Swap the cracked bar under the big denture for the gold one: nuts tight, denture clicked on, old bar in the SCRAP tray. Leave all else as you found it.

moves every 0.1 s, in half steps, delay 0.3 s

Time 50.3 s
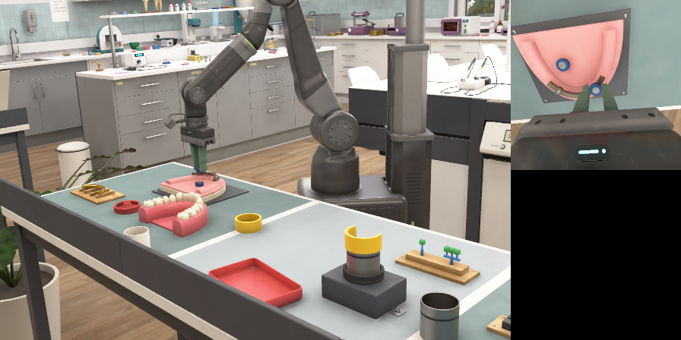C516 R451622667500600500427500568022e514495662

R502498500500384500500
R502498500500384500500
R502498500500384500500
R502498500500382500500
R502498500500382502500
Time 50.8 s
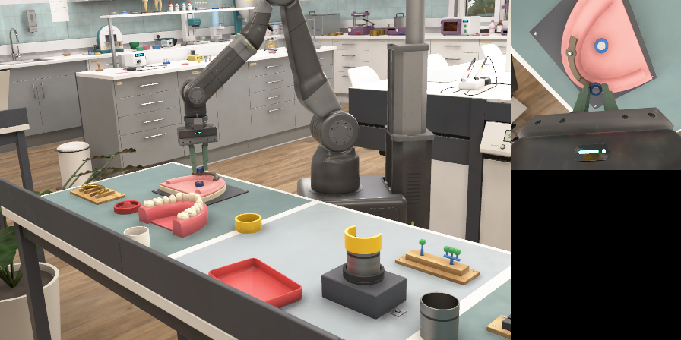C516 R451622667500600500406500465022e514495662

R502498500500392502500
R502498500500434500500
R502498500500478500500
hold
hold
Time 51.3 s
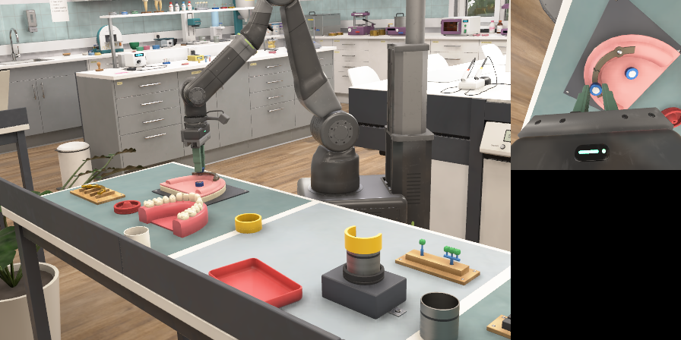C516 R451622667500600500488500401022e514495662

R502498500500500500510
hold
hold
hold
hold
hold
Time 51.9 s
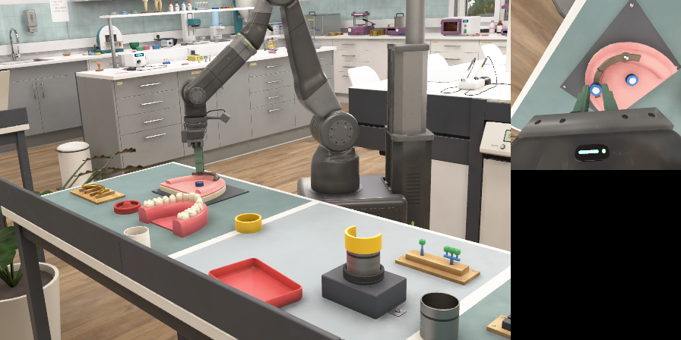C516 R451622667500600500498500400024e514495662

R502498500500526500500
R502498500500574500500
R502500500500606500500
R502500500500616500500
R502500500500616500500
R502498500500616500500
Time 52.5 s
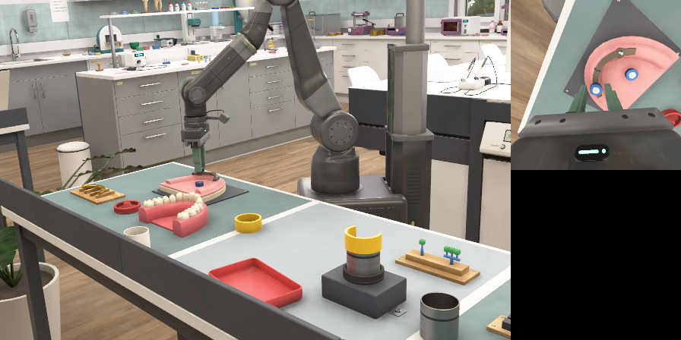C516 R451621667500600500472500404032e514495662

R500498500500616500500
R500498500500616500500
R502500500500616500500
R502500500500616500500
R502500500500616500500
